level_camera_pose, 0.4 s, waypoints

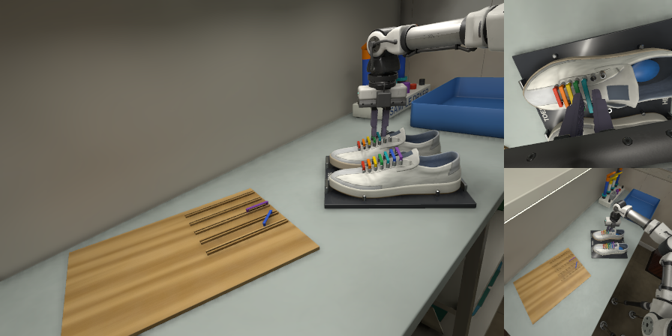R 300 305 819, -4 100 1, 98 4 -20, 13. Base. Camera 1212, -6 40 91, 99 14 0
R575576455496600501598504480013 B500500500

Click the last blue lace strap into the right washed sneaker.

R568569450496600501598504479019
